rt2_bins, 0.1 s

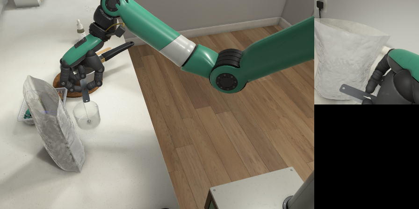R 743 -286 160, 5 27 -96, 100 4 6, 5, tips 24 40 133, 27 73 135, 9 56 79. Camera 675 342 693, -17 -68 -71, -97 25 -1

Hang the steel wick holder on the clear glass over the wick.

0 134 120 126 128 128 125 255 128 128 128 128 128 128 128 128 128
